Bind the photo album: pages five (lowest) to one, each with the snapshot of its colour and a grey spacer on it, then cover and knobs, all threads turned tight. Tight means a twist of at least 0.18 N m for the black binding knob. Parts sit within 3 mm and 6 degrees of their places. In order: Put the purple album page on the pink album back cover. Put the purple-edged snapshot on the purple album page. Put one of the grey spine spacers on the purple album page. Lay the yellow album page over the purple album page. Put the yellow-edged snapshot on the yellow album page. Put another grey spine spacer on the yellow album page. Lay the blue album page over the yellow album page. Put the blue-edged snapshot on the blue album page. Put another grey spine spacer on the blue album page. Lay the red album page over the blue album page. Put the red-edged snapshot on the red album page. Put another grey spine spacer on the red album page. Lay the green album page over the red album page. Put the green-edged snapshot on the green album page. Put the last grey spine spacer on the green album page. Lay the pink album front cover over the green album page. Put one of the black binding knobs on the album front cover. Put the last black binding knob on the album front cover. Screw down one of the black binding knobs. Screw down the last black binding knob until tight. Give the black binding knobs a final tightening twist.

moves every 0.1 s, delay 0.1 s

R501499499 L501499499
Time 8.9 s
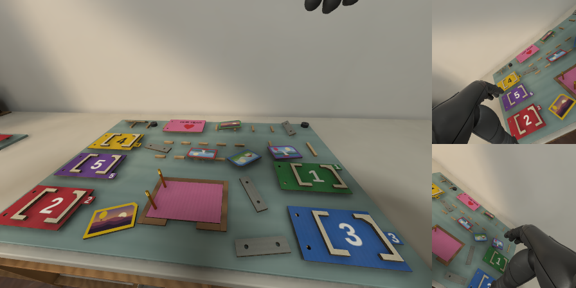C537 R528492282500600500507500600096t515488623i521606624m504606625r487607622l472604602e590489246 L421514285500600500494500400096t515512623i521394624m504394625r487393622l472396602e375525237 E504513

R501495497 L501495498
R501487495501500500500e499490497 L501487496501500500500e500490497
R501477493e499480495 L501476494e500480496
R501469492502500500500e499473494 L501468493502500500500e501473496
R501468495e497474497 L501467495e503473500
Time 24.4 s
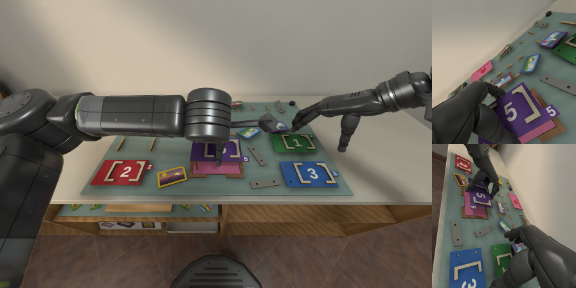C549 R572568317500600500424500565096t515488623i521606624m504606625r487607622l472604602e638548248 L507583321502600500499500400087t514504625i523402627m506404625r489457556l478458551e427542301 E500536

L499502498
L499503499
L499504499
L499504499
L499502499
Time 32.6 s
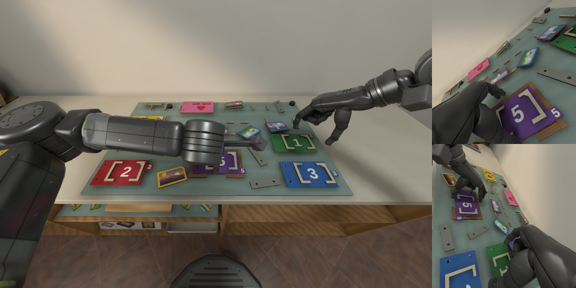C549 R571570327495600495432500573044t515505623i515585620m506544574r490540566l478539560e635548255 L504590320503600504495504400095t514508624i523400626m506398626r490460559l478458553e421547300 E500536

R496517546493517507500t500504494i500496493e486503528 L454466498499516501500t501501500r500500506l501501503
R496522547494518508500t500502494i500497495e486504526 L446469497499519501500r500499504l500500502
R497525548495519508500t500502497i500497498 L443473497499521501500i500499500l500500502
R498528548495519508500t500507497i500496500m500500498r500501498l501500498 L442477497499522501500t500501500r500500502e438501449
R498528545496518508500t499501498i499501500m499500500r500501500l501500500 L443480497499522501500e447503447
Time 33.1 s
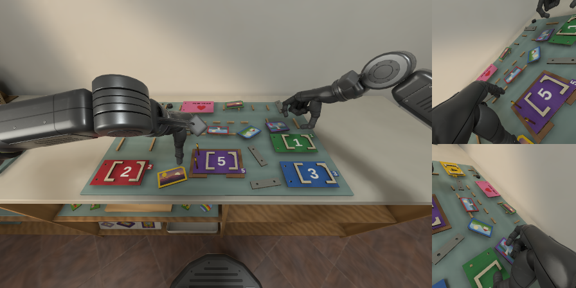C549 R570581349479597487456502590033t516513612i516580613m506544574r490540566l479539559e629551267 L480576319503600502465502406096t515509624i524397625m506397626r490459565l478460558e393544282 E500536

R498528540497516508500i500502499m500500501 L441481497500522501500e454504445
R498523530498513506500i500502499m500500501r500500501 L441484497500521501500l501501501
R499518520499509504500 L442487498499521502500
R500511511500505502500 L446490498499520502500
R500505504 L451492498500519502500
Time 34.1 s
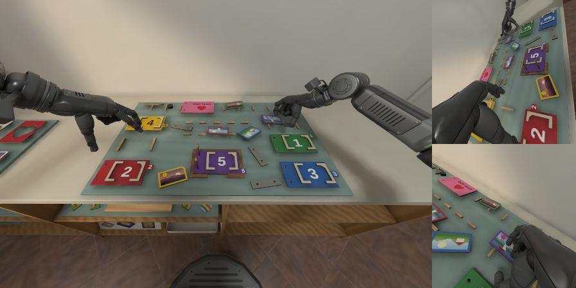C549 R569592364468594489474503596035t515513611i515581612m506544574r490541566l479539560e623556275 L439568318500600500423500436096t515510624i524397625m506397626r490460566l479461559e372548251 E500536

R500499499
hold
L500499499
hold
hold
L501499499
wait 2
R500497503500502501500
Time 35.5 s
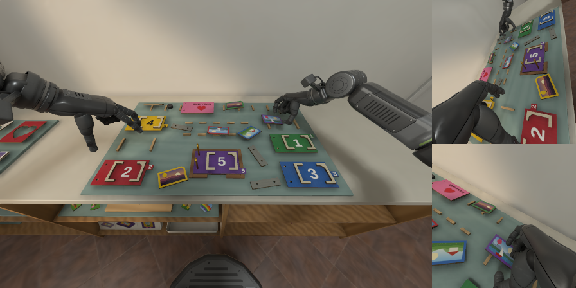C549 R568591368466594493483502599035t515513611i515581612m506544574r490541566l479539560e621555277 L440568318500600500423500436096t515510624i524397625m506397626r490460566l479461559e372548251 E500536

R497502515501510501500
R498502511501507501500
R499501505501504500500
hold
hold
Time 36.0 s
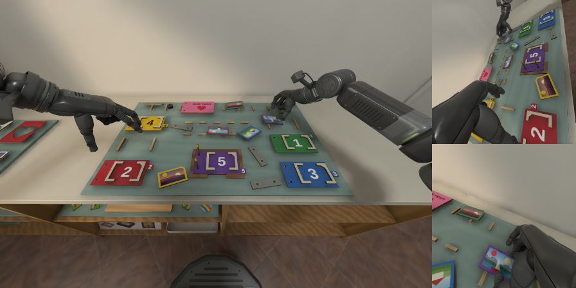C549 R567592375463593499499500600035t515513611i515581612m506544574r490541566l479539560e618555280 L440568318500600500423500436096t515510624i524397625m506397626r490460566l479461559e372548250 E500536

hold
hold
R500506499
R500513499
R500519499
R500519499
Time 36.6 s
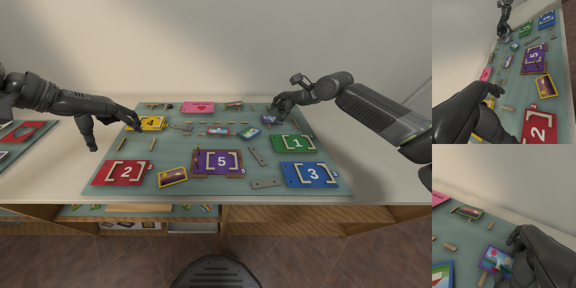C549 R567595375463593499499500600035t515513611i515581612m506544574r490541566l479539560e618556280 L440568318500600500423500436096t515510624i524397625m506397626r490460566l479461559e372548251 E500536

R500516499501501500500
R500511499
R500505499e500499500
hold
hold
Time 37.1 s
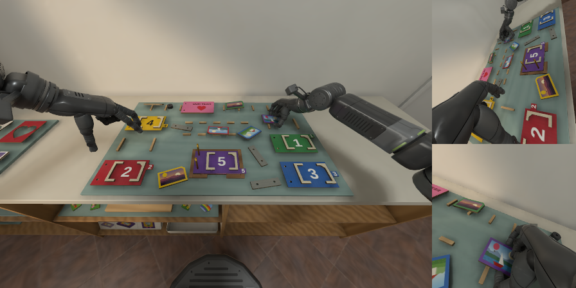C549 R567602375464593500499500600035t515513611i515581612m506544574r490541566l479539560e619559279 L440568318500600500423500436096t515510624i524397625m506397626r490460566l479461559e372548250 E500536

Rt501503496i500497496
Rt502505495i501495495
Rt500500501i500500501
Rt499501502i500498502m500500499r500500499l500500499
Rt499503502i501495501m500500497r500500497l500500497
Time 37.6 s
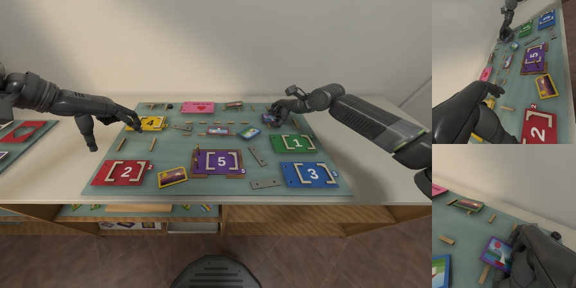C549 R567602375463593500500500600033t516515609i515581609m506544574r490541566l479539560e619559279 L440568318500600500423500436096t515510624i524397625m506397626r490460566l479461559e372548250 E500536

hold
Rt500504499i500496499m500500497r500500497l500500497
Rm500500497r500500497
Rm500500497r500500497l500501498
Rm500500497r500500497l501501498
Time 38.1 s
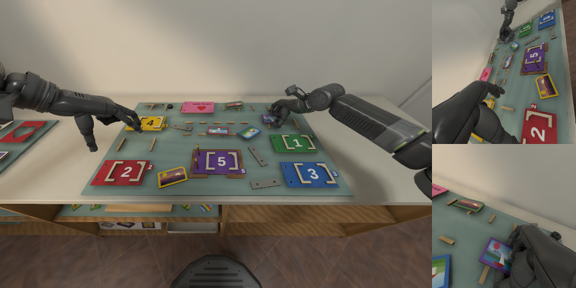C549 R567602375463593500500500600032t515514610i515579611m506544569r490540561l479540556e619559279 L440568318500600500423500436096t515510624i524397625m506397626r490460566l479461559e372548251 E500536

R500496499
R500493499m500500497r500501498l500501498
R500489499
R501487498
R497484495m500501499r499501499l500500499
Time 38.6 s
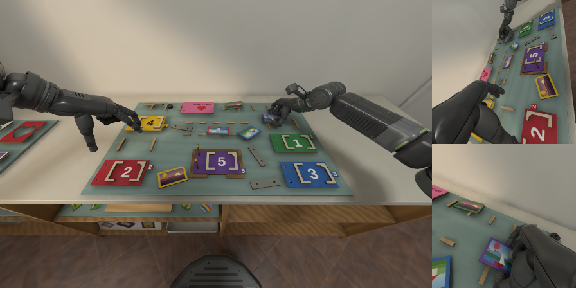C549 R567599375463593500500499600032t515514610i515579611m506544565r490541558l479541553e619557279 L440568318500600500423500436096t515510624i524397625m506397626r490460566l479461559e372548250 E500536

R490483489
R480482480501500499500
R470484470501500497500
R463486462502500497500
R460489459501500497500
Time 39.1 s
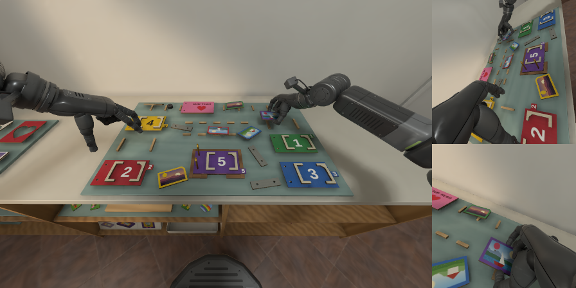C549 R558592367466594501500498600033t515514610i515579611m506545565r490542558l478541552e621554277 L440568318500600500423500436096t515510624i524397625m506397626r490460566l479461559e372548250 E500536

R459491459501500497500e501492500
R459494459501500496500e496492505
R458496458502500496500e493494508
R458498457502500497500e489497511
R458501458502500497500e485498515
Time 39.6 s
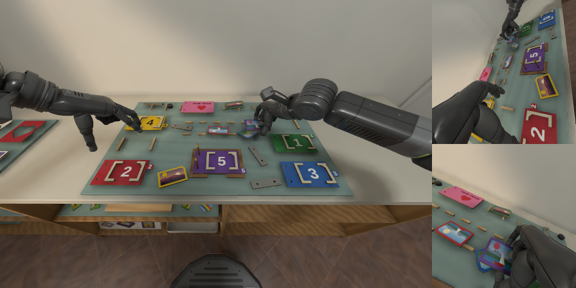C549 R539589348471596505500495600033t515514610i515579611m506545565r490542558l478541552e620551279 L440568318500600500423500436096t515510624i524397625m506397626r490460566l479461559e372548251 E500536

R458504458501501497500e480499519
R459507460501501497500e475500522
R461508461501500497500
R464508464501500497500
R470507469501500497500
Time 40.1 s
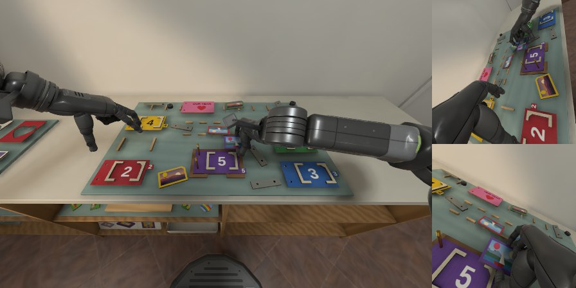C549 R521591331476597507501492600033t515514610i515579611m506545565r490542558l478541552e611551287 L440568318500600500423500436096t515510624i524397625m506397626r490460566l479461559e372548251 E500536

R479506477
R487506485
R494504492
R498502497500500500500
hold
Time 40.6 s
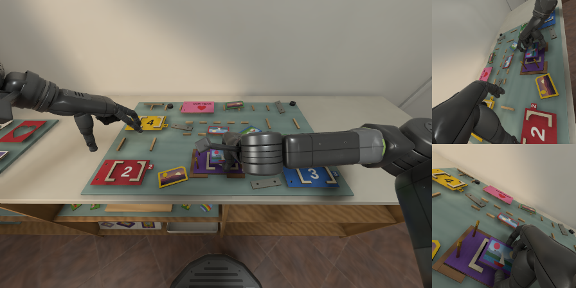C549 R511595321478597508501491600033t515514610i515579611m506545565r490542558l478541552e601553293 L440568318500600500423500436096t515510624i524397625m506397626r490460566l479461559e372548251 E500536

hold
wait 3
R502499499
hold
R502500499
hold
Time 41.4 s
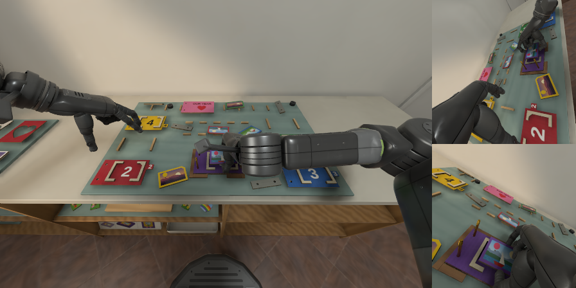C549 R511595321478597508501492600033t515514610i515579611m506545565r490542558l478541552e601553293 L440568318500600500423500436096t515510624i524397625m506397626r490460566l479461559e372548251 E500536

hold
hold
R500504500501500502500
R499510500501500504500
R500511500
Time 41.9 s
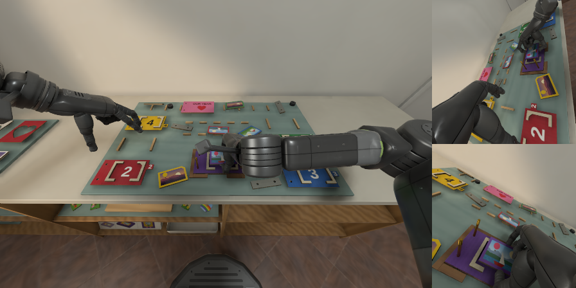C549 R511596321477597509501491600033t515514610i515579611m506545565r490542558l478541552e601553293 L440568318500600500423500436096t515510624i524397625m506397626r490460566l479461559e372548251 E500536

R500507499
R500503498e500499500
R499502497
hold
R500502498499500501500
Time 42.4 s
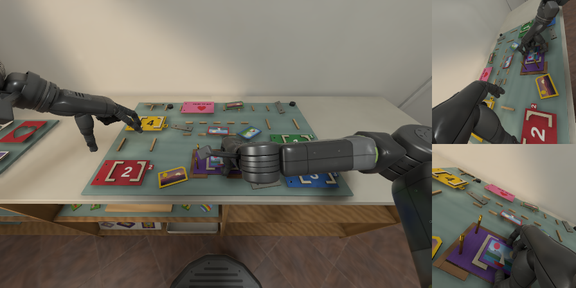C549 R510600321475596509501491600033t515515610i515579611m506545565r490542558l478541552e602556293 L440568319500600500423500436096t515510624i524397625m506397626r490460566l479461559e372548251 E500536

R500503499496500501500
R501503500494500502500
R501503501494500502500
R502503501496500502500
R501503500498500501500
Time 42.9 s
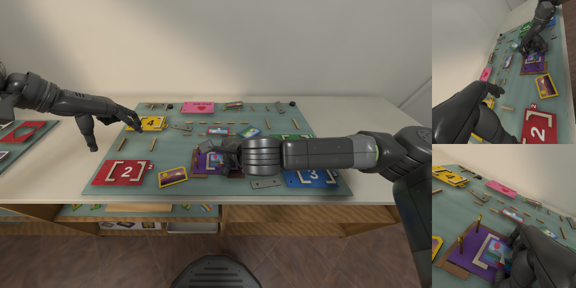C549 R510600321472596502501498600033t515515609i515580611m506545565r490542558l478541552e603557292 L440568319500600500423500436096t515510624i524397625m506397626r490460566l479461559e372549251 E500536

hold
hold
R501499499
R501495499502500500500
R501493499505500499500
R502491499508500499500
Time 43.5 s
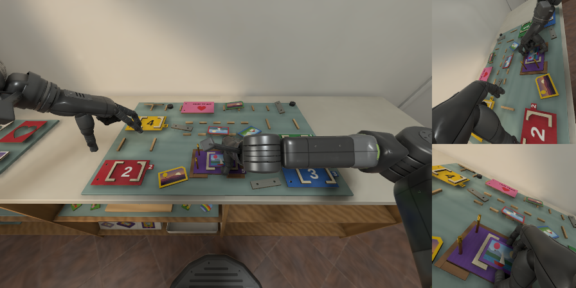C549 R510600321472596501501499600033t515514610i515580611m506545565r490542558l478541552e603557292 L440569319500600500423500436096t515510624i524397625m506397626r490460566l479461559e372549251 E500536

R502492499508500499500
R502494499507500500500
hold
R501498499502500500500
hold
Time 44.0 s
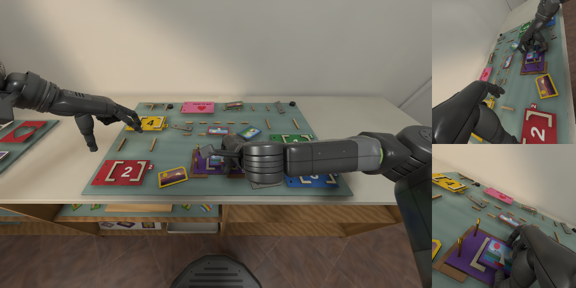C549 R511597321473596512501488599033t515514610i515579611m506545565r490542558l478541552e603556292 L440568319500600500423500436096t515510624i524397625m506397626r490460566l479461559e372548251 E500536

hold
hold
R500502499499500499500
R500504499498500499500
R500506499498500499500
R500505499
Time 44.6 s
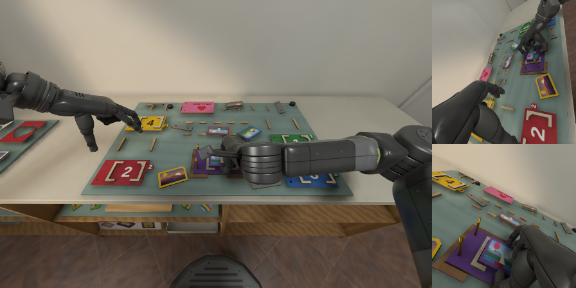C549 R510599321474596511501489599033t515514610i515579611m506545565r490542558l478541552e602556292 L440568319500600500423500436096t515510624i524397625m506397626r490460566l479461559e372548251 E500536

hold
R499501498
R499501498499500500500
R500502498
R501503499496500501500e501498500
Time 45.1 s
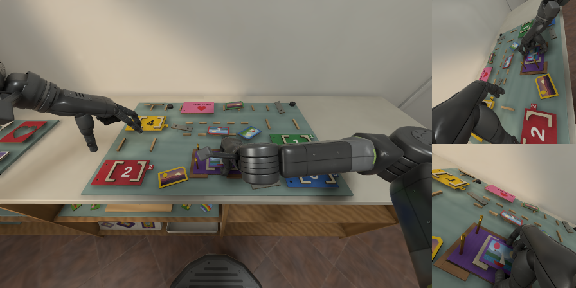C549 R510600321475596509501490600033t515515609i515580611m506545565r490542558l478541552e602557293 L440568319500600500423500436096t515510624i524397625m506397626r490460566l479461559e372548251 E500536

R501504500494500502500
R502504500494500502500
R502504500496500502500
R502503500498500501500
R501503500
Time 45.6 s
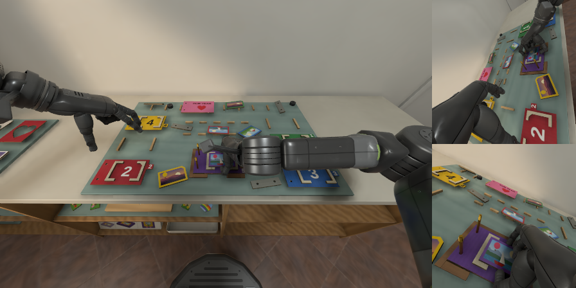C549 R510600321472596502501498600032t516515609i515580611m506545565r490542558l478541552e603556292 L440568318500600500423500436096t515510624i524397625m506397626r490460566l479461559e372548251 E500536

Ri501495498
hold
hold
R501502499t500502501i500498500
R501501499t500501500i500500501
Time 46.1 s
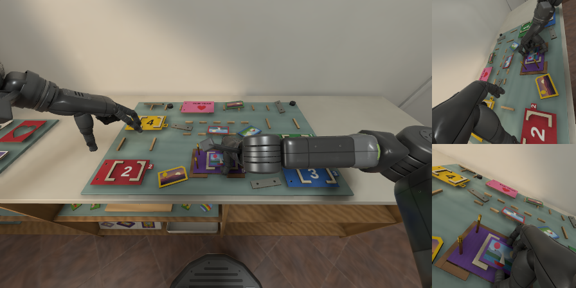C549 R510600321472596502501499600033t516514609i516579610m506545565r490542558l478541552e603556292 L440568318500600500423500436096t515510624i524397625m506397626r490460566l479461559e372548251 E500536

R501499499t500499501i500501502
R501498499t500498503i500501503
R501498499t499498504i500502505
hold
R501500499t499498502i500502503
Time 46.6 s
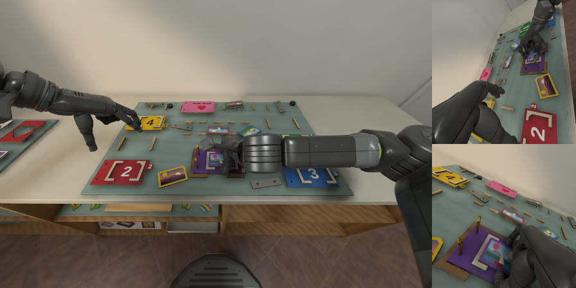C549 R510599321472596502501498600035t515513612i515581615m506545565r490542558l478541552e603556292 L440568318500600500423500436096t515510624i524397625m506397626r490460566l479461559e372548251 E500536

Rt498497503
Ri499502501
Rt498493506i499506505m500500502r500499502l500499501
Ri500507506m500499505r500500502l500499504
Ri500506505m500500506r501497504
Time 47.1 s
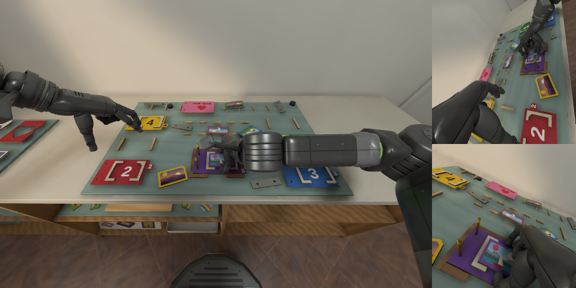C549 R510598321472596502501498600037t514513616i515584619m506545566r490541559l478541553e603556292 L440568318500600500423500436096t515510624i524397625m506397626r490460566l479461559e372548251 E500536

Ri500506502m500500506r501498504l500500502
Rt499493501m500500504r500498503l500500502
Rt498494500m500499503r499501504l501499504
Rt499495500i500499498
Rt498495500i500496497l500500501
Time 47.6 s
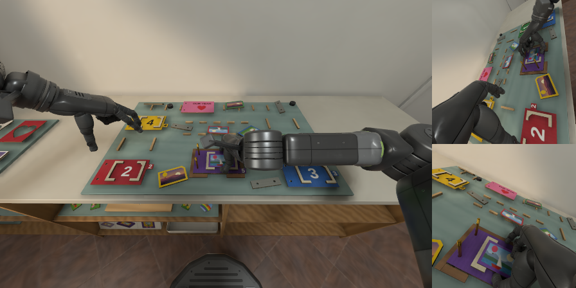C549 R510598321472596502501498600043t515509617i515590622m506544574r490539565l478539558e603555292 L440568319500600500423500436096t515510624i524397625m506397626r490460566l479461559e372548251 E500536

Rl500500501 L501498499
Ri500497499
R501501497t498497501
R501495497t499500498
R502487498501497499500t501509490
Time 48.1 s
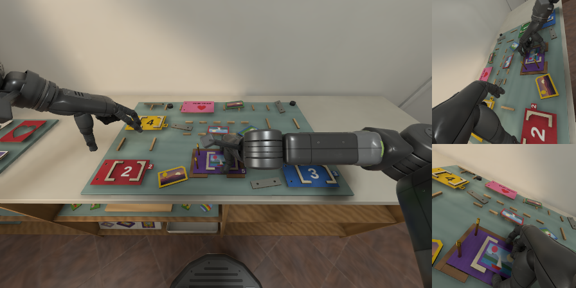C549 R510598321472596501501499600043t514508617i515587619m506543574r490540566l478539560e603555292 L440568318500600500423500436096t515510624i524397625m506397626r490460566l479461559e372548251 E500536

R505480501501492499500t502513490
R510482505501482498500t502512493
R515488508501473496500t501508497e526490482
R517493509501467496500t500499499i500494497l501500499
R518493509502465496500t500497500i500498497l501500500
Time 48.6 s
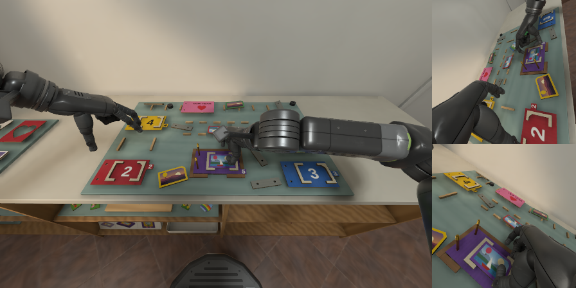C549 R514592323477597495475499597027t516523606i515586619m506543574r490540566l478539560e609552288 L440568318500600500423500436096t515510624i524397625m506397626r490460566l479461559e372548251 E500536

R518495509502464496500t501500500i501494489
R518495510503463496500t500502500i501491491
R518496510504464496500t500502500i501490494
R518496509505464497500t500501500i501492498
R518498508505464497500
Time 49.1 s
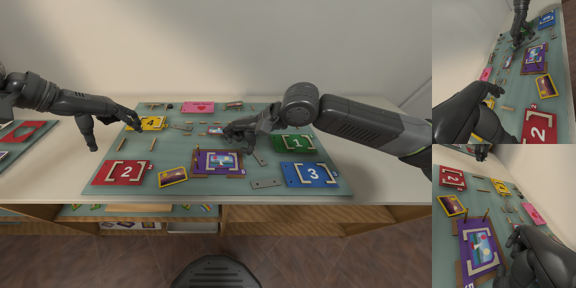C549 R524590328490599489421499562020t517522606i517571608m506543574r490540566l479539560e617551282 L440568319500600500423500436096t515510624i524397625m506397626r490460566l479461559e372548251 E500536

R519500508505463497500t500497500i500499500
R518502508505462498500t500500499i501497499m500500499r500500499l500500499
R518503508505463499500t500499500i500499500m500500501r501500500l500499500e490506509
R518504507505463499500t500504500m500500501
R519505507506465499500t500502500i500498500m500501500l501500500
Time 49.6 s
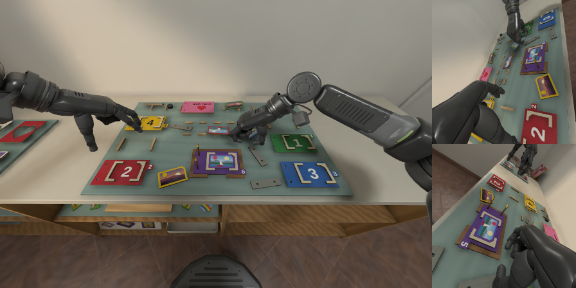C549 R533591332499600493400499506019t517522606i517568607m506543574r490540566l479539560e613555285 L440568318500600500423500436096t515510624i524397625m506397626r490460566l479461559e372548251 E500536

R516505506505468500500t500501500i500501500
R515506506504473500500t500501500i500499500r499500500
R511505504503480500500i500501500m500500501
R508504503503486500500
hold
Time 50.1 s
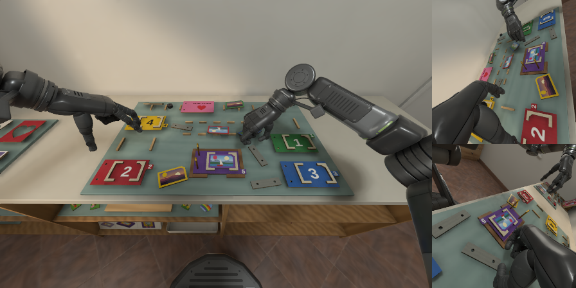C549 R539593335500600499406500466016t517525606i517568607m506544574r490540566l479539559e608557288 L440568318500600500423500436096t515510624i524397625m506397626r490460566l479461559e372548250 E500536

R502500500501497500500
hold
hold
hold
R501506499
R501513499
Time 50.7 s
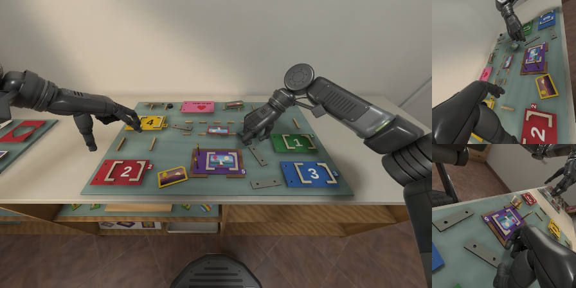C549 R539594335500600500407500463016t517525606i517569607m506544575r490540566l479539559e608558288 L440568318500600500423500436096t515510624i524397625m506397626r490460566l479461559e372548250 E500536

R501520499e500506499
R501520499
R501516499
R501511499
R500505499
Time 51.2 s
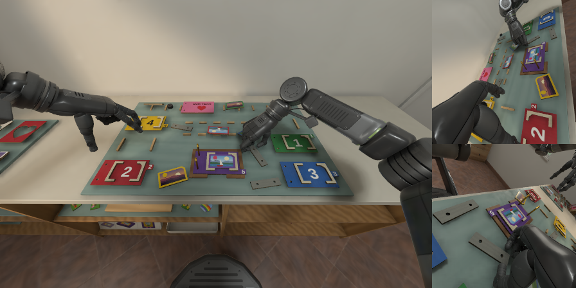C549 R539603335500600500407500463016t517525606i517569607m506544575r490540566l479539559e608561288 L440568318500600500423500436096t515510624i524397625m506397626r490460566l479461559e372548251 E500536

hold
hold
Rt501502500i500498500
Rt501505500i500496500
Ri501496500
Ri500496500
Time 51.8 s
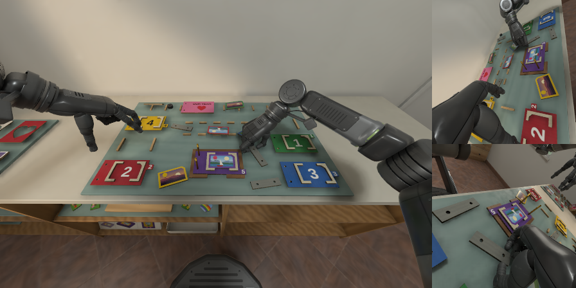C549 R539604335500600500407500463014t517527606i517567607m506544575r490540566l479539559e608561288 L440568318500600500423500436096t515510624i524397625m506397626r490460566l479461559e372548251 E500536

Rt500501500i500498500
Rt500499499m500500499
Rt500502498i501497498m500500497r500500497l500500498
Rt500503499i501496498l500500497
Rt501505499i501495498m500500497r500500497
Rt500504499m500500497r500500497l501501497
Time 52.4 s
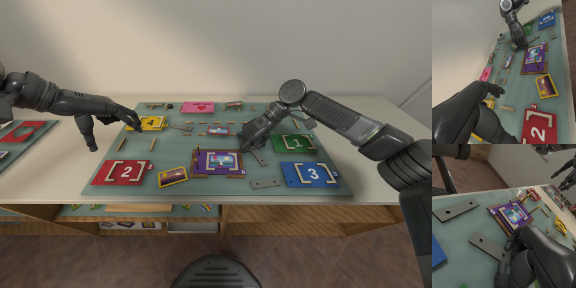C549 R539604335500600500407500463010t518529606i518564607m506544572r490540563l479539557e608561288 L440568318500600500423500436096t515510624i524397625m506397626r490460566l479461559e372548251 E500536

R501500499m500500497r500500497
Rm500500497r500500497l500501498
Rm500500497r500501497l500500498
hold
R501498499i501494498m500500497r500501498l500501498
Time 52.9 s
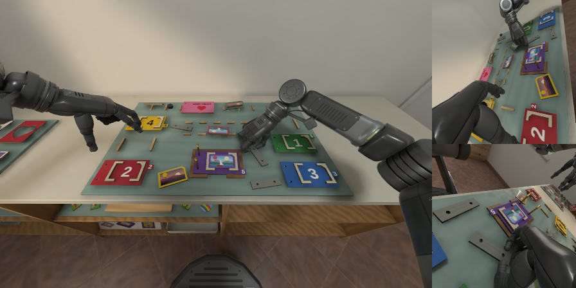C549 R539603335500600500407500463010t518529606i518564608m506544567r490540559l479540553e608561288 L440568318500600500423500436096t515510624i524397625m506397626r490460566l479461559e372548251 E500536

R500494499
R500489499m500500497r500501498l500501498
R499484499
R494480498500502500500
R484476497500504500500t500504498m500501499r500502499
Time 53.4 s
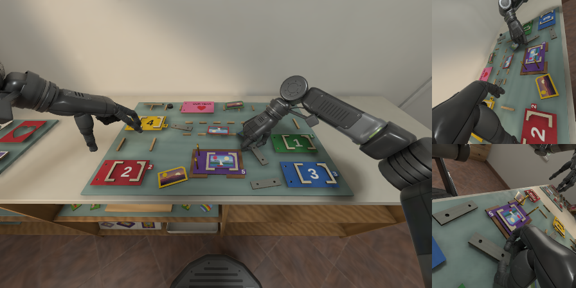C549 R539600335500600500407500463010t518529606i518564608m506544563r490541556l478541551e608560288 L440568318500600500423500436096t515510624i524397625m506397626r490460566l479461559e372548251 E500536

R470475495500507500500
R456476493500510500500e484487512
R446479491500512500500e479486514
R442481490500514500500e475486515
R442482490500514500500e471487515
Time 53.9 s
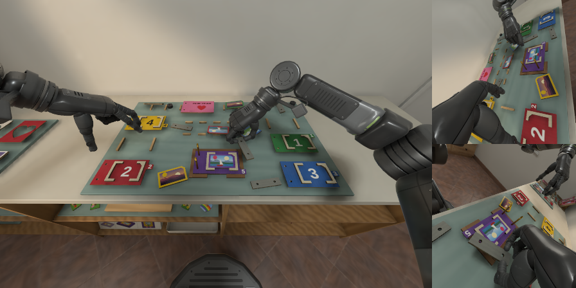C549 R523590333500600500403500475010t518529606i518564608m506545562r490543556l478541551e602554292 L440568318500600500423500436096t515510624i524397625m506397626r490460566l479461559e372548251 E500536

R443482490500514500500e470485514
R448485491500512501500e470486513
R453490492500511501500
R465497494500508501500
R479503496501506501500
